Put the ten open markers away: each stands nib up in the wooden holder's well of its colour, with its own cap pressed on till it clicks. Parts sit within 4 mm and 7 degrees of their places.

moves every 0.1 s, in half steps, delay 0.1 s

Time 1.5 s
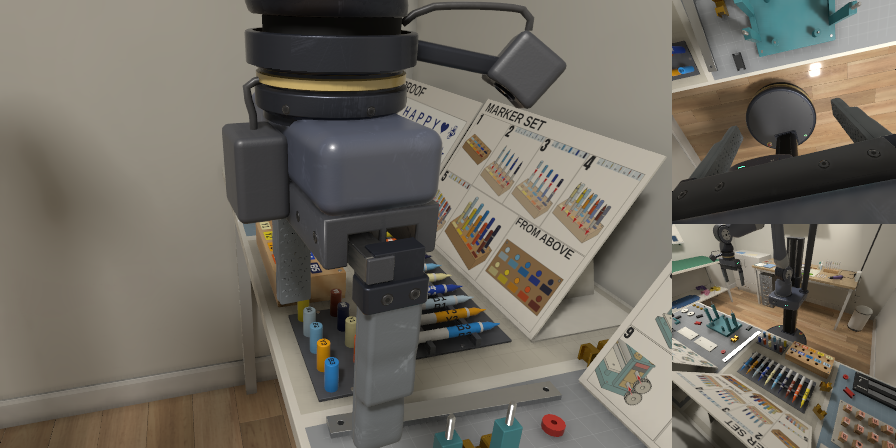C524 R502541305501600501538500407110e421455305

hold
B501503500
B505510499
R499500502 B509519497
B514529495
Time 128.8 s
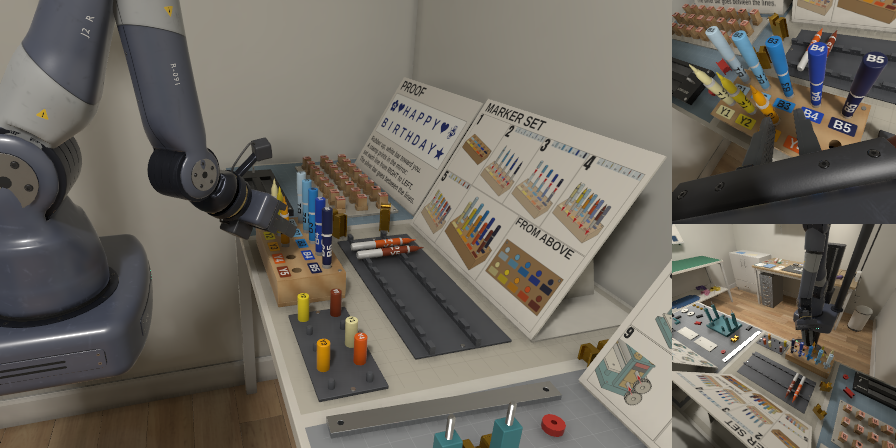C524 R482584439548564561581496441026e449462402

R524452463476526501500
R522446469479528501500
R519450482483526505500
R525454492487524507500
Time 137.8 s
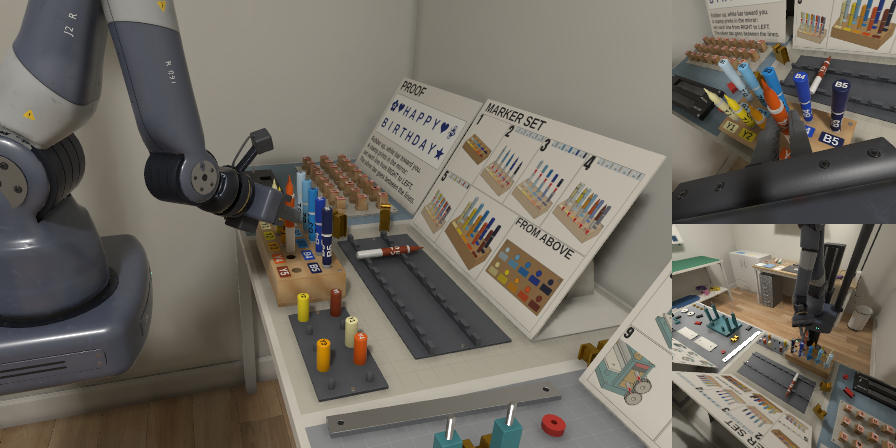C524 R485577438550551570582500442014e451463396

R498518496
R498522499503500500500
R498522499
R500530500
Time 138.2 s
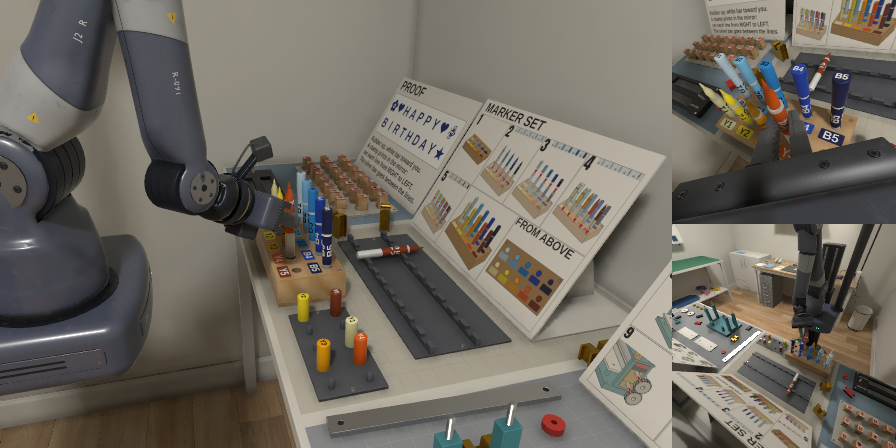C524 R484580437550550571582500442014e457466396

R498540499
R498538499
R498528499
R497516500
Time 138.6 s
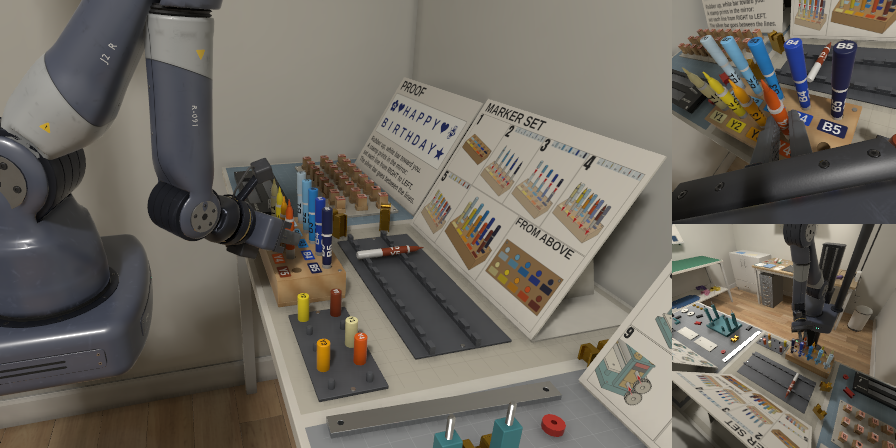C524 R485587437550550571582500442014e469475396

hold
hold
R498500499499500502512
hold
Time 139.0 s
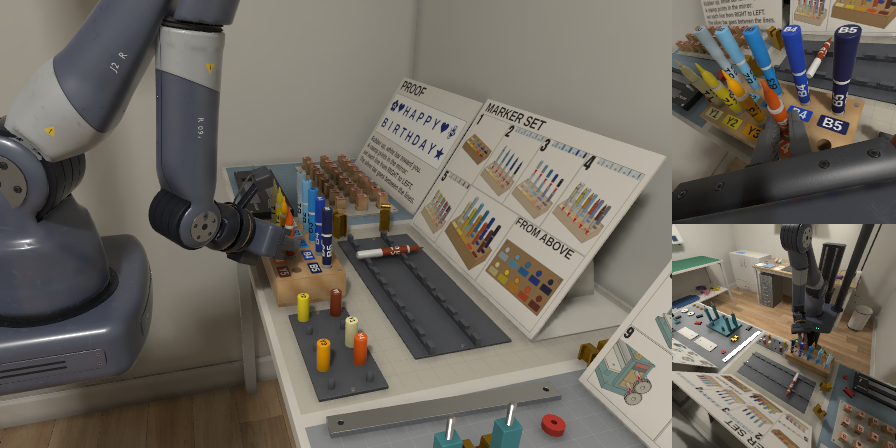C524 R485590437550550571582500442014e472478397

hold
hold
R500496497
R495488491
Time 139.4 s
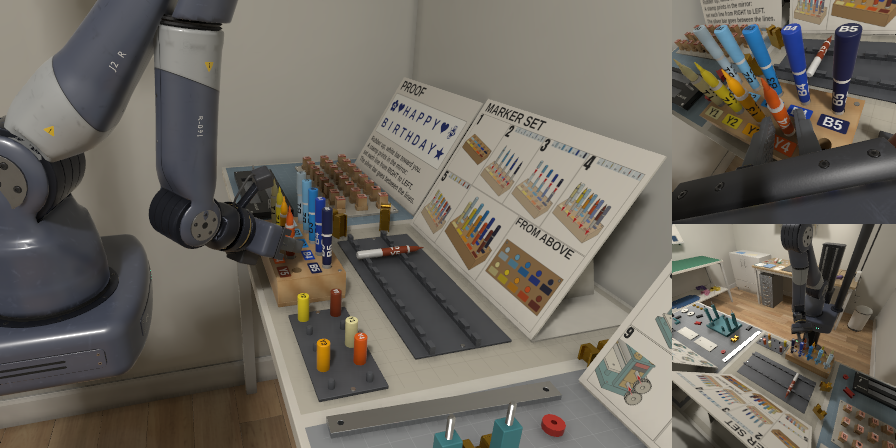C524 R484590437550550570582500442026e472477397

R489480481499500502500
R494484469492504504500
R504496463484508508500
R518506455477512510500
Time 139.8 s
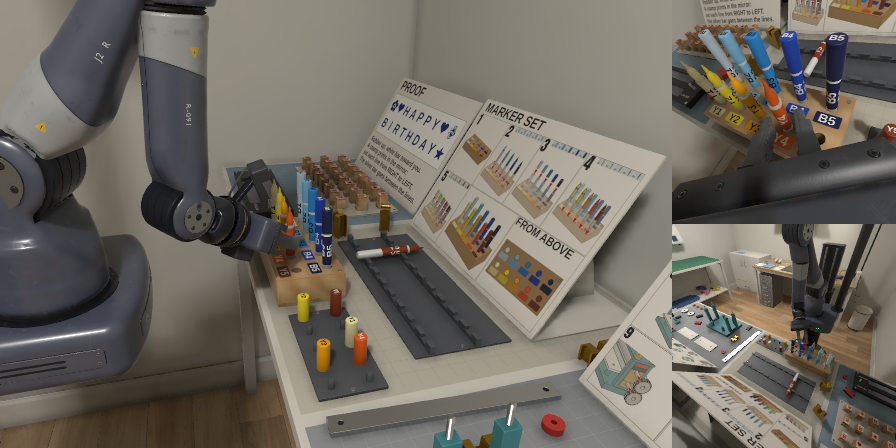C524 R483587433550553569581500441026e466472393

R529508451474514510500
R540504450473518509500
R548502449473522509500
R557496454474524507500
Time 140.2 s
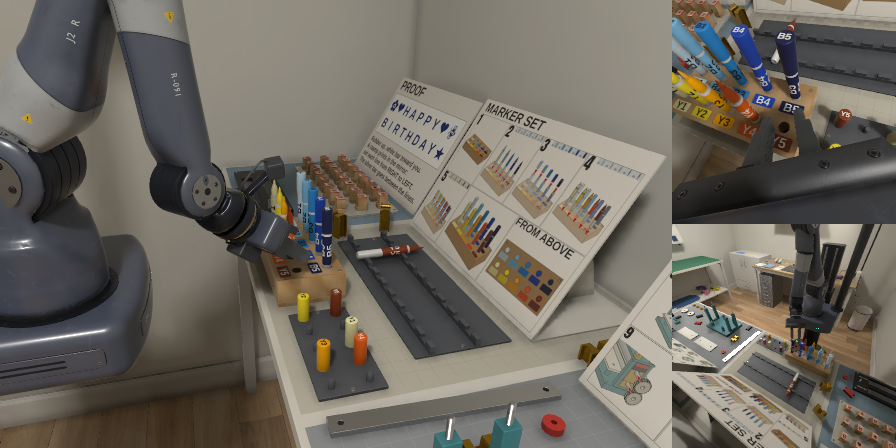C524 R490588423552568552574493434026e454464392

R567492458475526506500
R573486466478528505500
R578484473478528508500
R575486483480526512500
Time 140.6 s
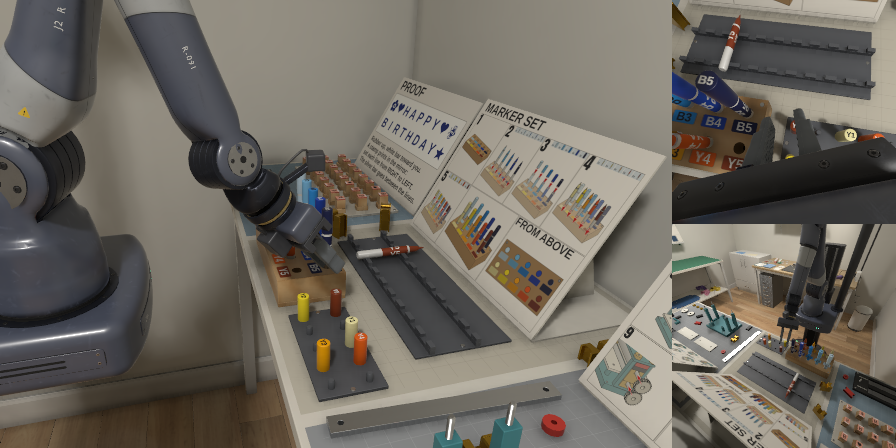C524 R504587415557577528561484422026e446460395

R576486489480526515500
R565492498482524519500
R557496509486520527500
R542502524491516531500
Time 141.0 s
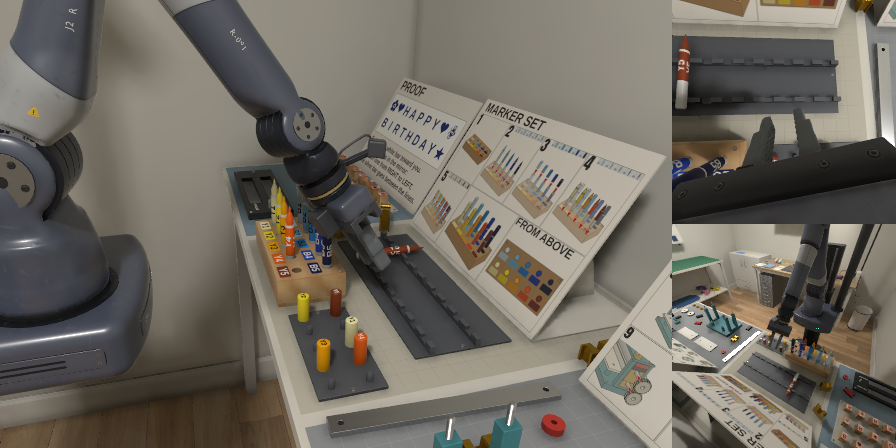C524 R520584413551586506547478415026e448461400

R534508537492514532500
R523512552493514535500
R516514564494514536500
R507518575497512536500
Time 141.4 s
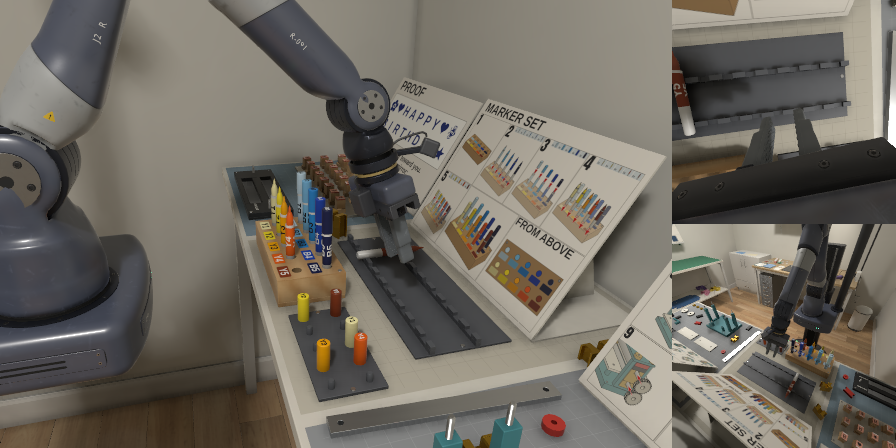C524 R528586422528596496543483411026e457467407

R502520578498512534500
R499520578498512534500
R499520578497512536500
R498522580497512536500
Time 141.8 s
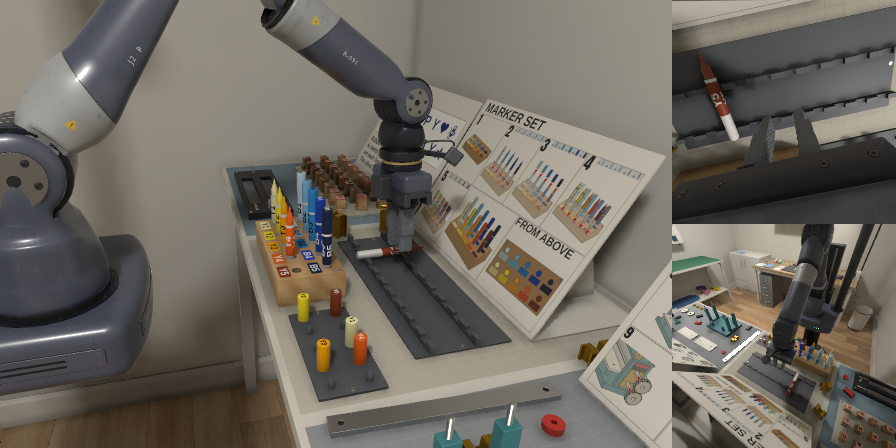C524 R529590439501600492538492408026e468479417

R496520579498512534500
R494516565499510527500
R495510545499506520500
R497504523501504511500
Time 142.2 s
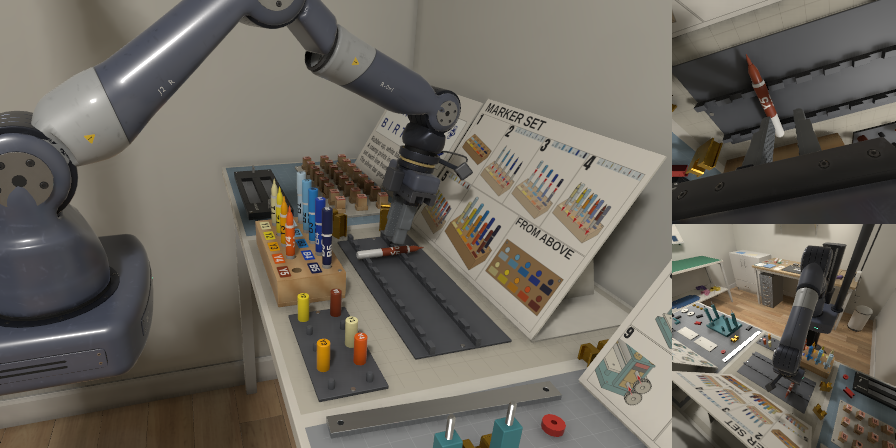C524 R528595456475596490531498405026e478495427

hold
R498498499
hold
hold
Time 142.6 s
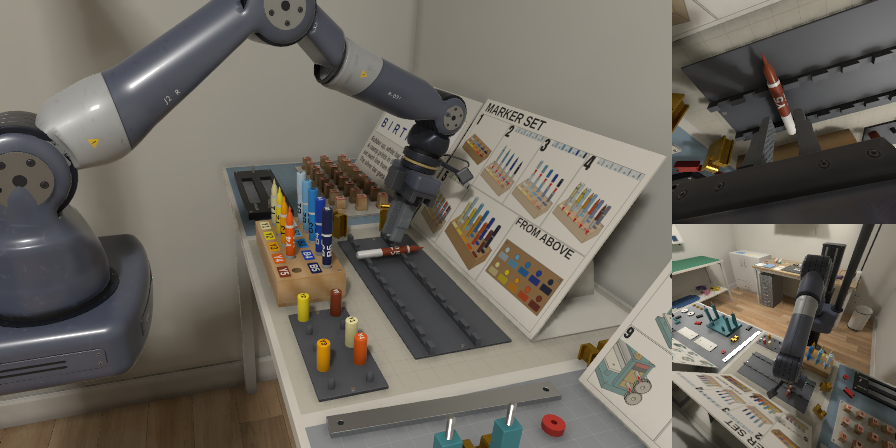C524 R527595459470595491529500404026e479499429

R500504497499500504500
R500510497497500510500
R500516500495500516500
R498518499494500521500
R497518498494500521500
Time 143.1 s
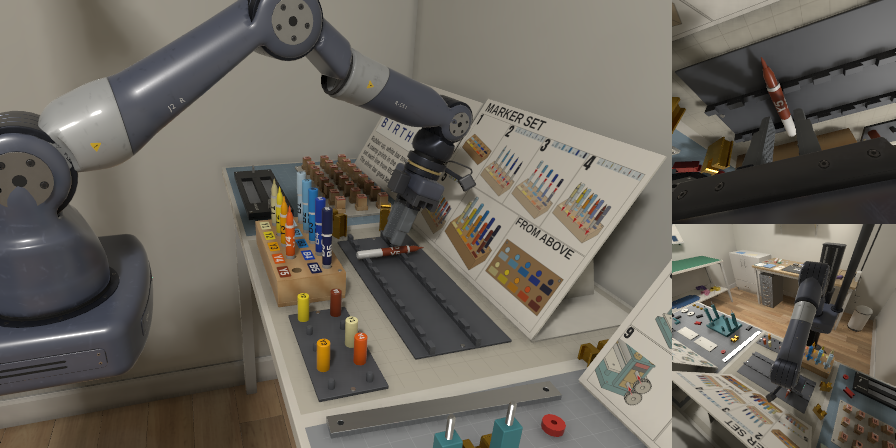C524 R528597459464592489530500404026e482505430

R497514498496500517500
R497518498497502510500
R497524498
R498518499500500500500
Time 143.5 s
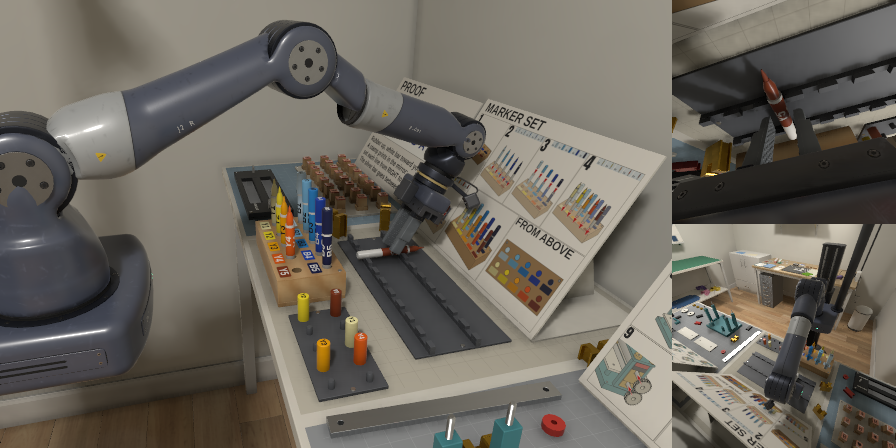C524 R527602459452587485529500404026e487517431

hold
hold
R498498499500500500474
hold
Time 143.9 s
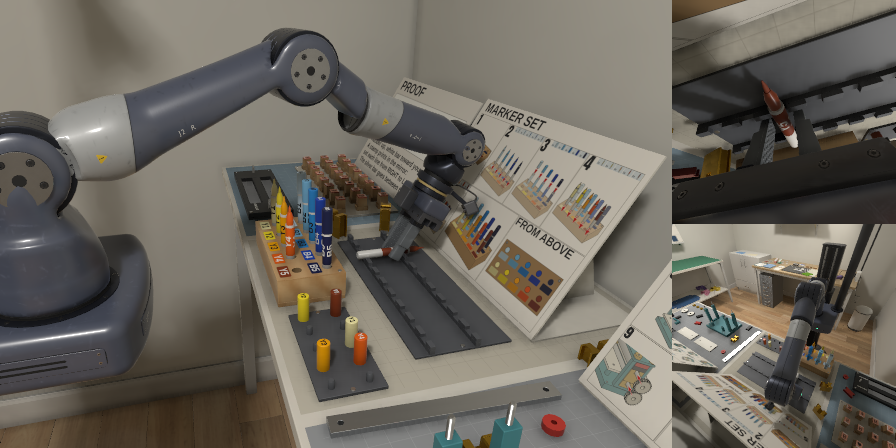C524 R527604459452586485529500404026e487518432

hold
hold
R498498499
hold
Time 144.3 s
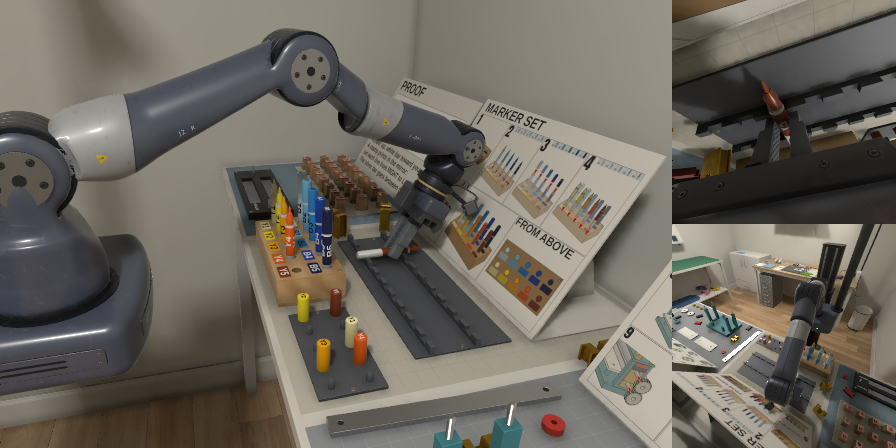C524 R527604459452586485529500404014e487519432

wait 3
R498496499
hold
R497498498
hold
hold
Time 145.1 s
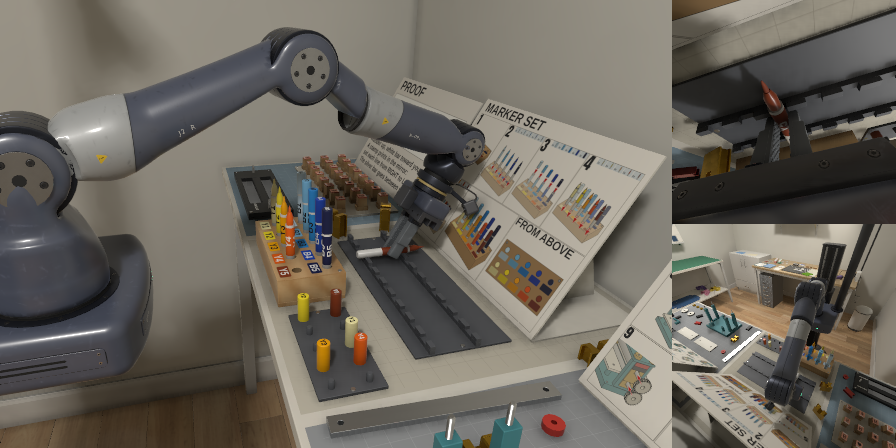C524 R527604459452586485529500404014e487518432

R500480497501500498500
R499464494501498496500
R501460486503496487500
R502468476503496477500
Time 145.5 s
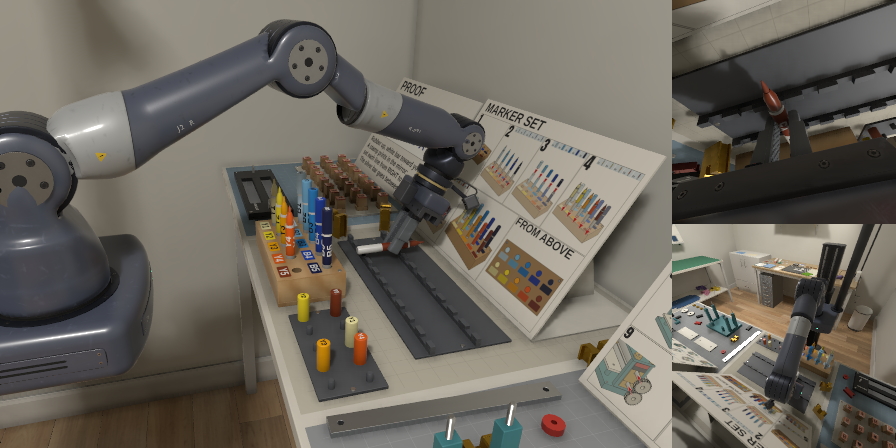C524 R527600458453587485530500404014e486514431

R499470466504494470500
R495474458505490468500
R494474457505490465500
R491476457505490465500
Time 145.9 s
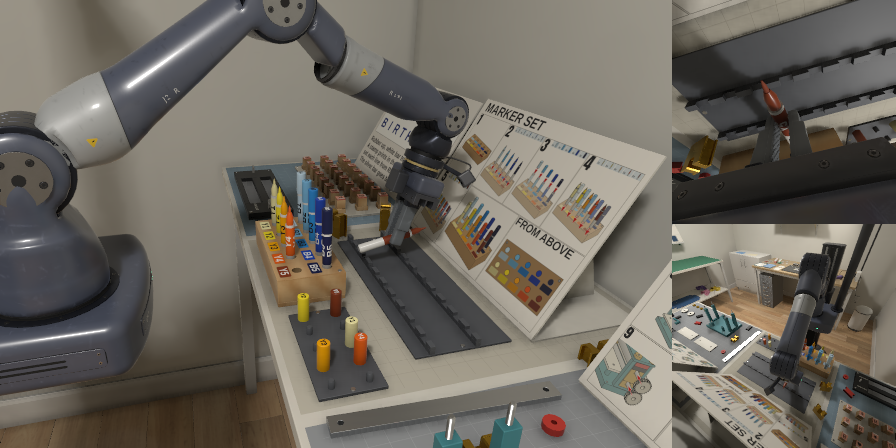C524 R527594452473595486534496406014e478495426

R490476458506490467500
R489474456506490467500
R489472456505490465500
R488472457505492465500
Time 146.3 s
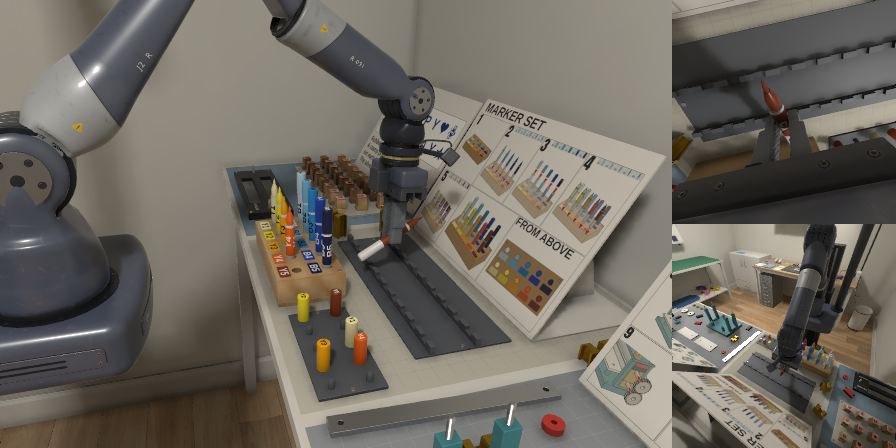C524 R526589443499599490539491408014e467478419

R485472458506492467500
R481472457507490465500
R478472457509490466500
R477474456509488466500
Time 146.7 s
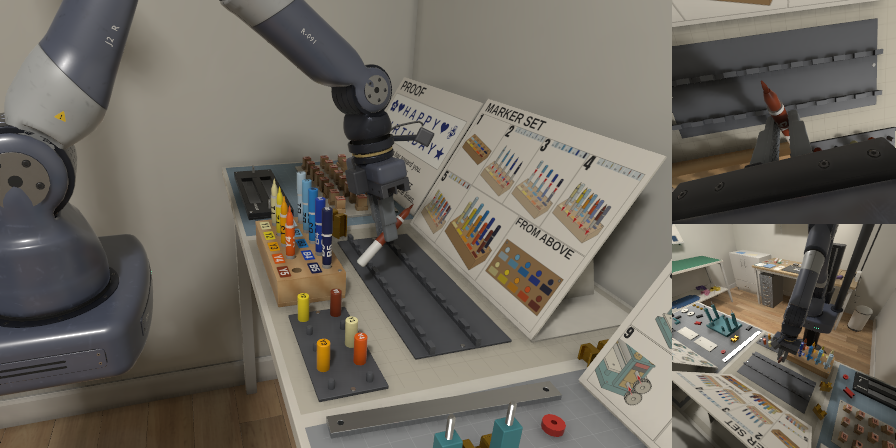C524 R523583433525597496542485410014e454467411

R475478457509488469500
R470480461512488469500
R464482461514486470500
R459484465515484471500
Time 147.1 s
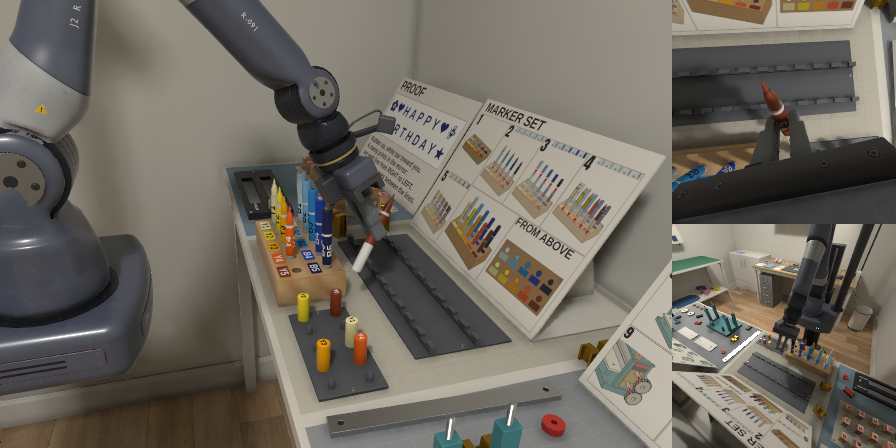C524 R517578424548587506546481413014e442459403

R454488474520482475500
R450492486522480479500
R447496496521478483500
R446496503522478485500
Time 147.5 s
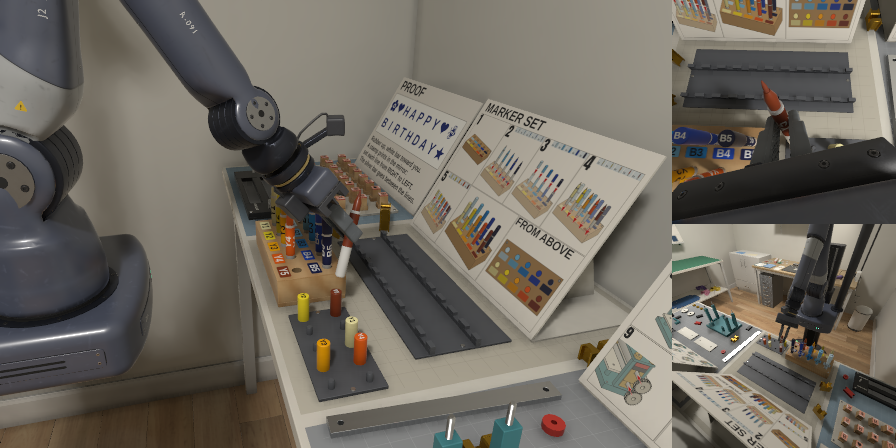C524 R507576418561575525554484417014e435456396

R450496514526476487500
R451498523526476490500
R453502529526476490500
R457504532525476492500
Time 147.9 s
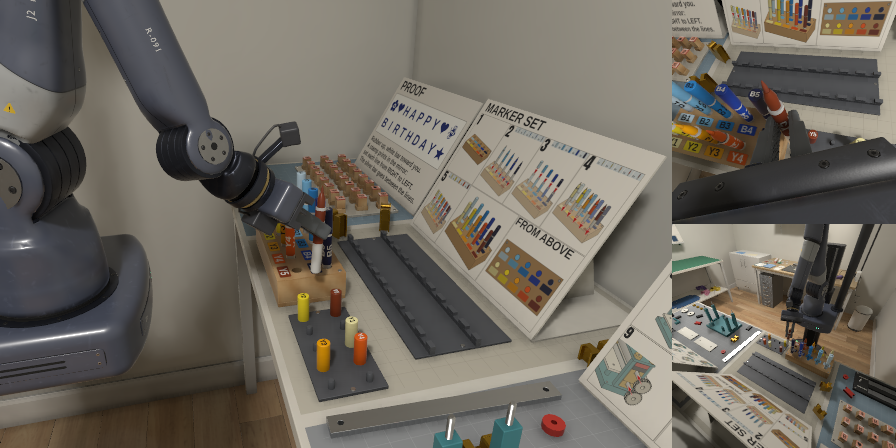C524 R496575420562562548566492425014e438457392

R469504526519480495500
R475504521515486497500
R487502513508492499500
hold
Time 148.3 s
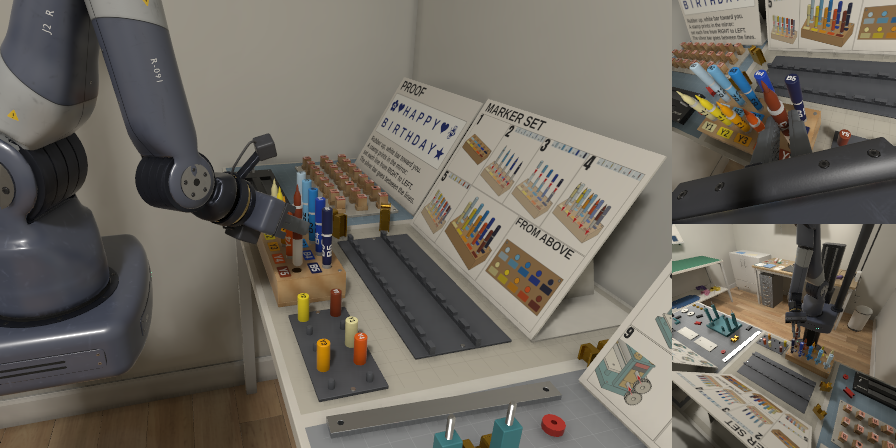C524 R488576426556551565576500435014e450462388

hold
hold
hold
R501500498501500498500
hold
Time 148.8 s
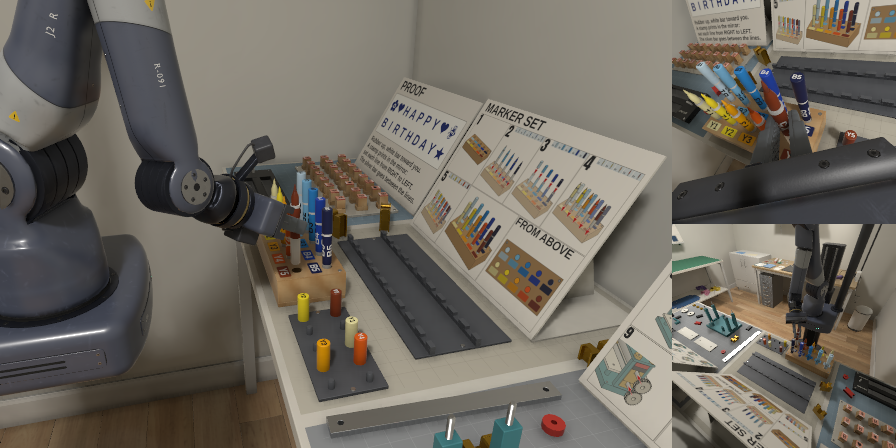C524 R488576427555550567577500436014e451463388

hold
R500500500
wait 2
R498510499
R497518498
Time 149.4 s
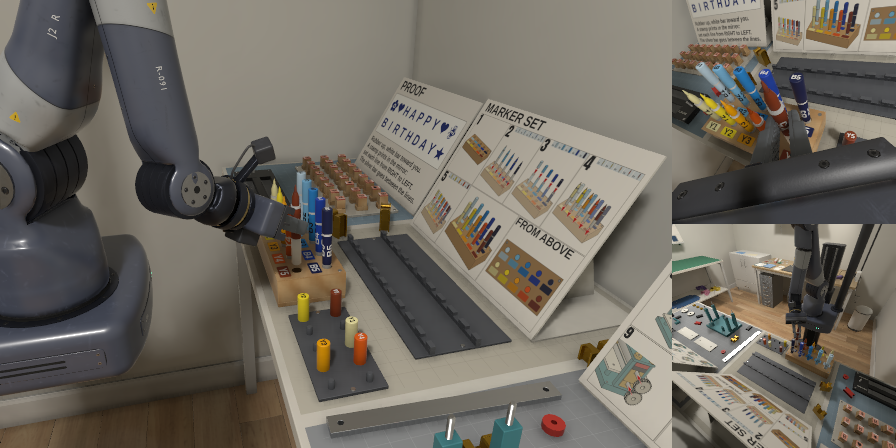C524 R488577427555550567577500436014e452463387

R498522499
R498522499
R500532500
R498540499
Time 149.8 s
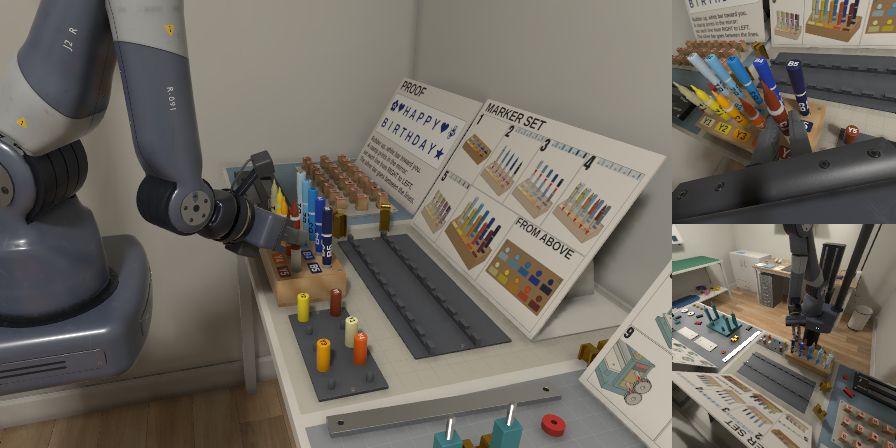C524 R488582426556550567577500436014e459468387

R498538499
R498530499
R497516500
hold
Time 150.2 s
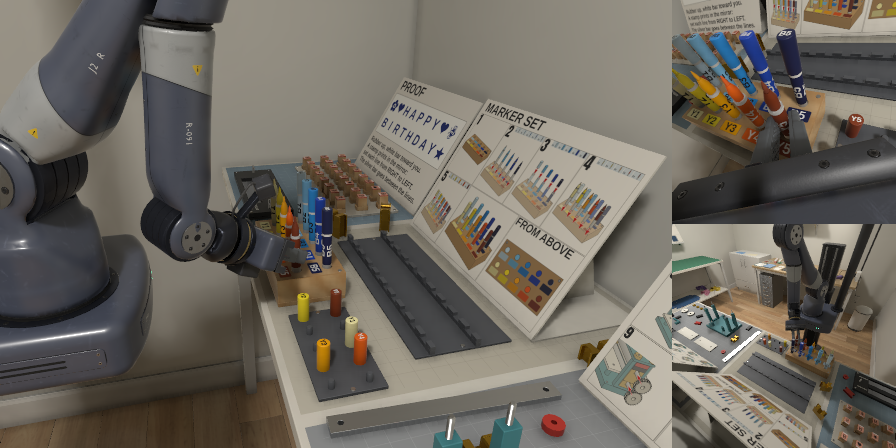C524 R488589426556550567577500436014e471477385

hold
R498500499499500502512
hold
hold
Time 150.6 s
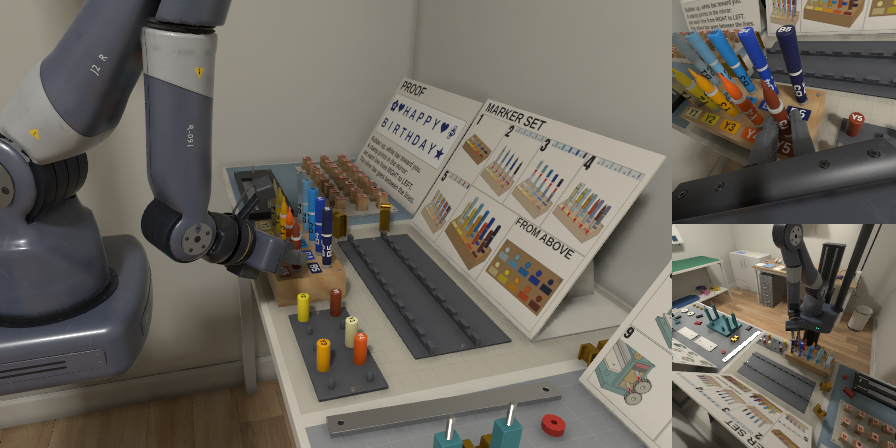C524 R488590426555550566577500436022e472478385

hold
R498496499
R493488489
R488480480497500500500
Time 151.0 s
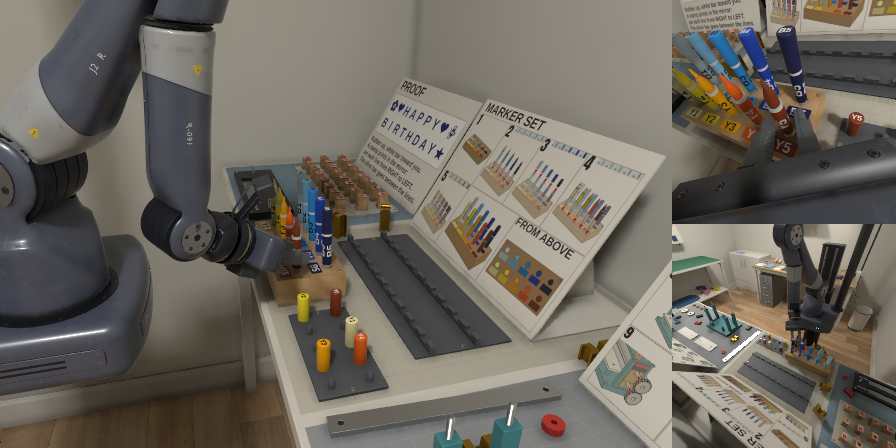C524 R488589426555550566577500436026e471477385

R492486471489504504500
R499498466480506509500
R508506461474510513500
R517508457472516513500
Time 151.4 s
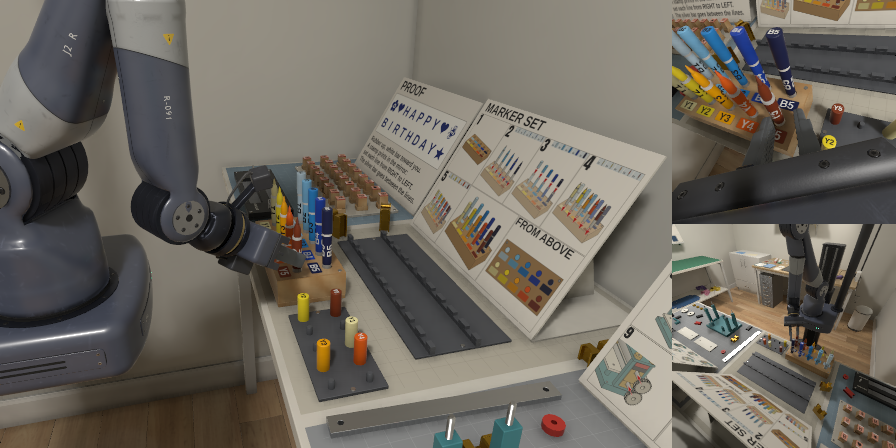C524 R487587419555560559575497434026e462469384

R521506458470522512500
R521502461471524510500
R522500463473526512500
R525500466474526513500
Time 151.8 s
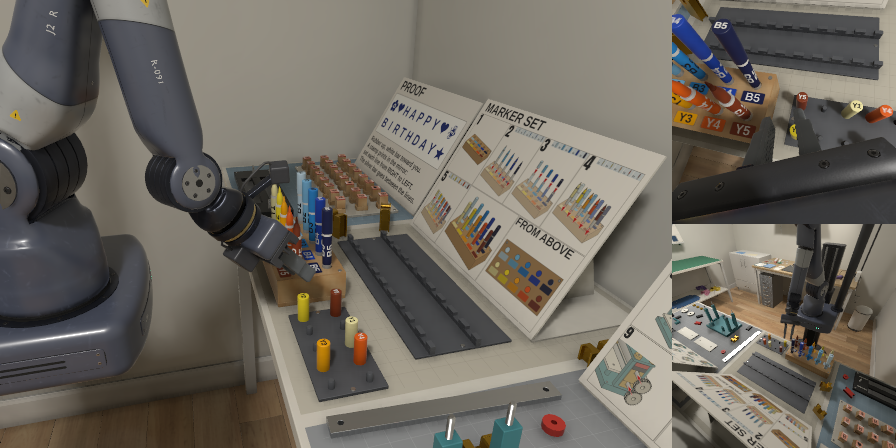C524 R492589411557574535564488424026e449462389

R525502469478526515500
R528502468479526519500
R526502474484522520500
R524504476488518521500
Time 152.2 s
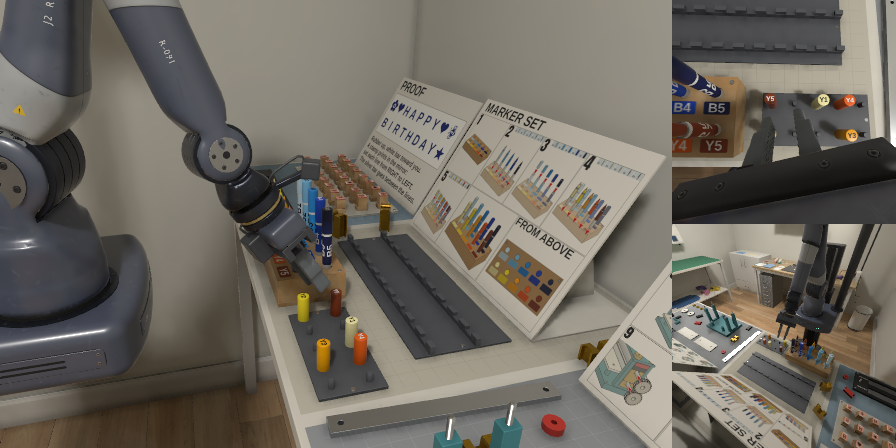C524 R498589404551585512550482415026e442459394

R524506473488518524500
R524506473492520529500
R522506476497518533500
R522508476499518533500
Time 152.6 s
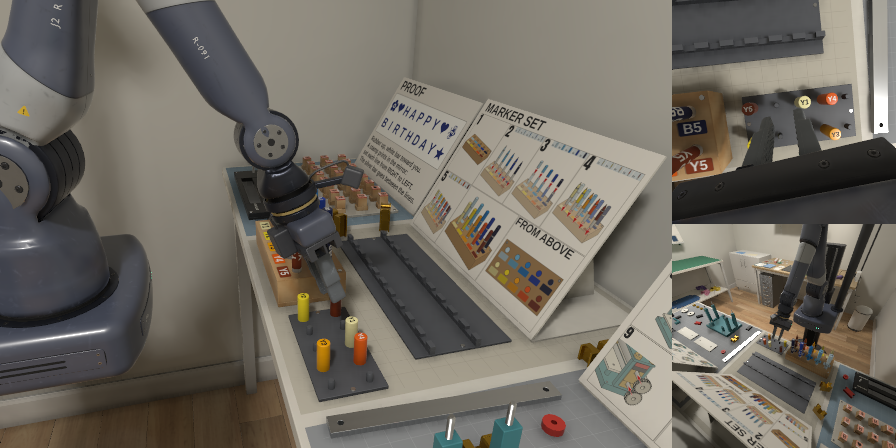C524 R503590400534594500541485410026e444460395

R519508477501516534500
R519508477504516534500
R517506483505514529500
R513506487504510524500
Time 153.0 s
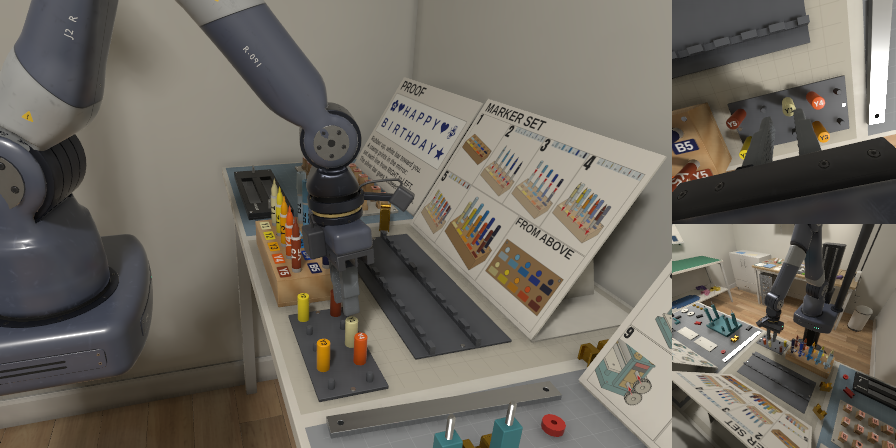C524 R508592395509600499533496406026e453464394

R506504492502506514500
R501502496501502506500
hold
hold
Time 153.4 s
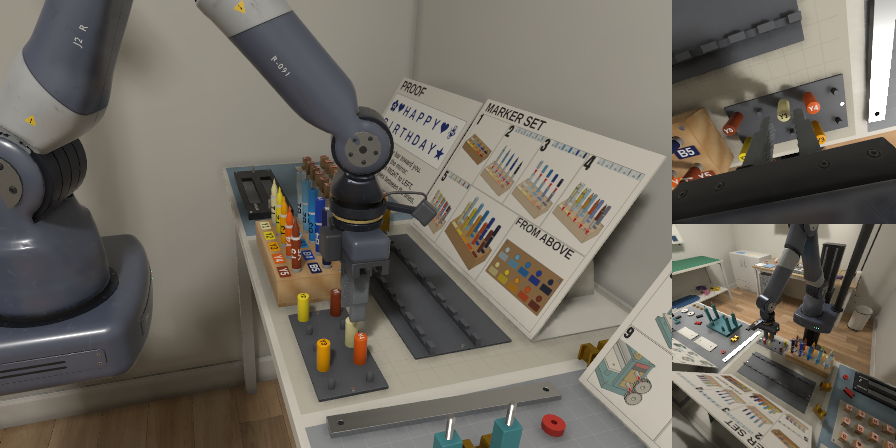C524 R509593394500600500530500405026e458467392

R498518499
R497538500
R499546502
R500538500
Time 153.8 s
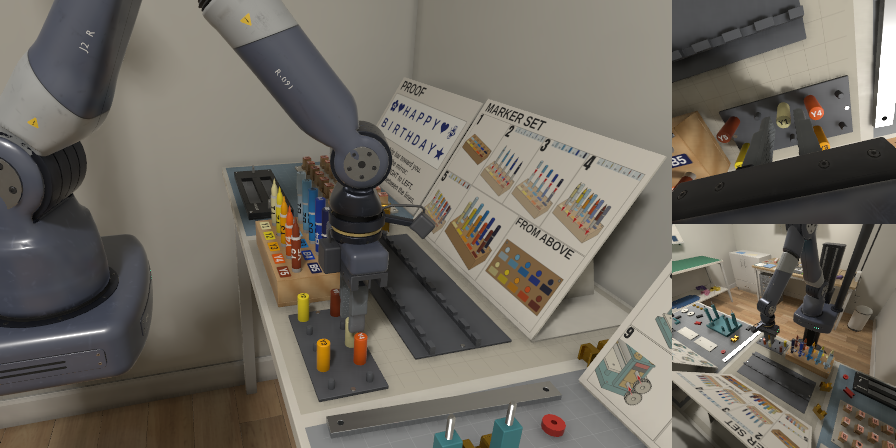C524 R509599394500600500530500405026e461469392

R498524499
hold
hold
R500498500500500500474
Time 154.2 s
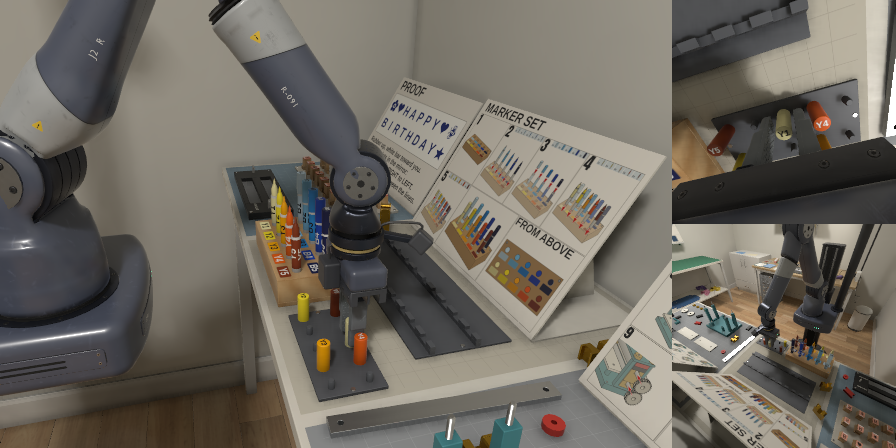C524 R509603394500600500530500405026e465472393

hold
hold
hold
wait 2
R498476499
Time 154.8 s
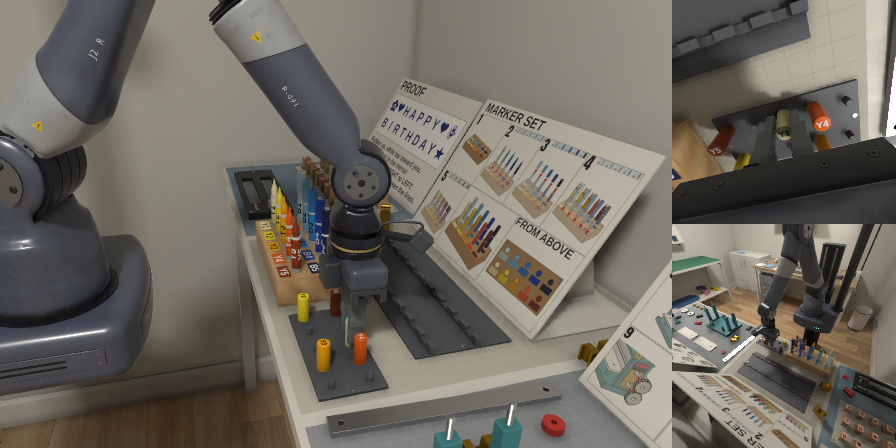C524 R509603394500600500530500405016e465472393

R498450503
R488430518
R480420538500502497500
R473416556
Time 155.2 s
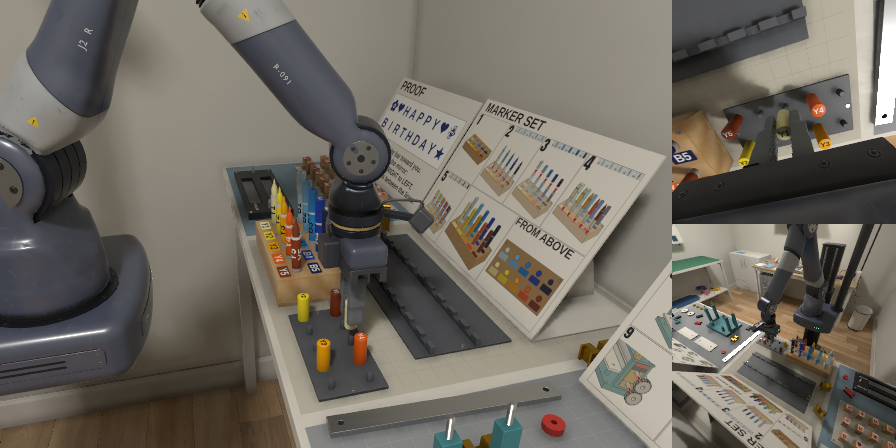C524 R508594396500600500530500405016e458467393

R469420565500500497500
R468422566500500497500
R468422569501502496500
R468428575
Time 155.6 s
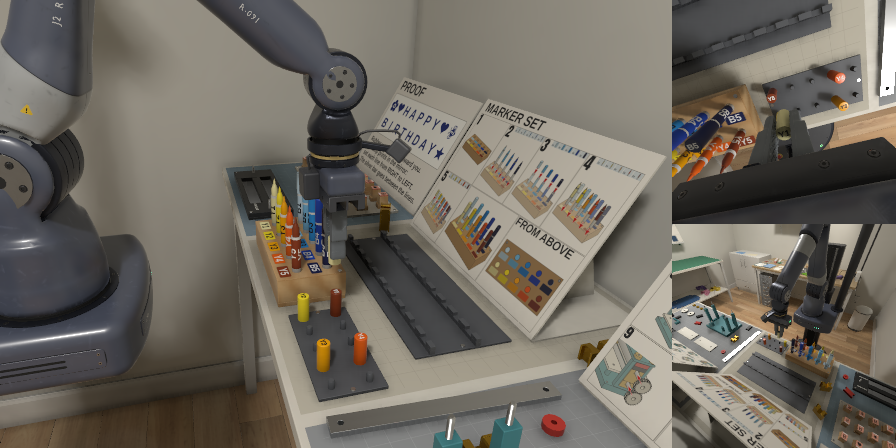C524 R501576409503600499529498404016e440458398

R466436581501500498500
R463452588503498500500
R459464596
R460478598
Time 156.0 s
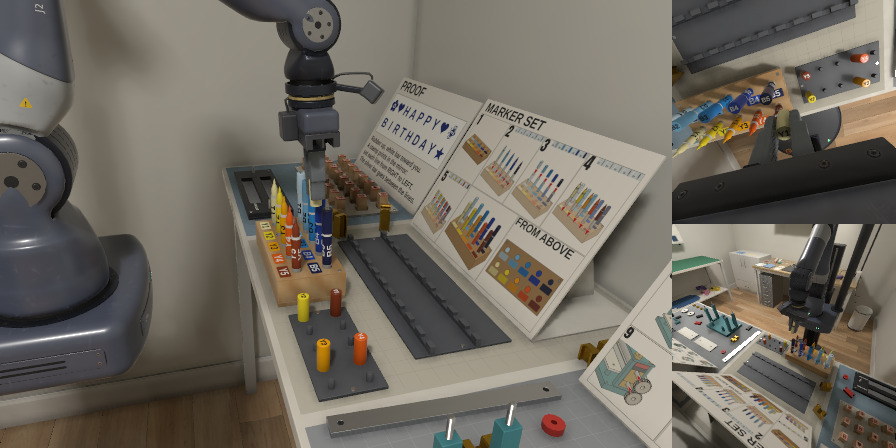C524 R494562427505600500529498404016e427455399

R459488600503500502500
R457496602
R457504602503500502500
R459516600502498504500
